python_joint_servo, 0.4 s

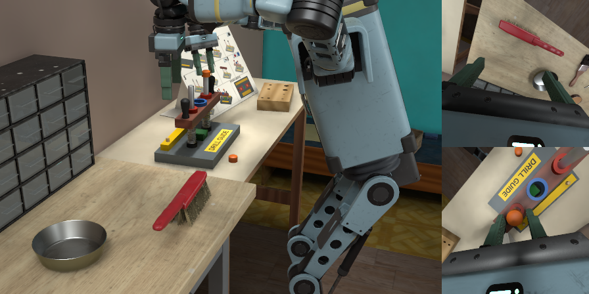R joints 99 53 -69 111 103 -99 105, 418 -223 251, -19 20 -96, 71 71 1, 40. L joints 9 123 22 101 123 -91 21, 408 438 405, 0 0 -100, 0 100 0, 110. Torso joints 455. Base. Camera 181 1633 786, 9 -91 -40, -100 -10 0
right.servo_j([1.735, 0.918, -1.208, 1.939, 1.806, -1.729, 1.833])
right.gripper.move(0.040)
left.servo_j([0.151, 2.140, 0.388, 1.767, 2.143, -1.586, 0.375])
left.gripper.move(0.110)
torso.move(0.455)
base.move(0.000, 0.000, 0.000)

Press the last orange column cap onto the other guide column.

right.servo_j([1.746, 0.914, -1.202, 1.933, 1.819, -1.745, 1.828])
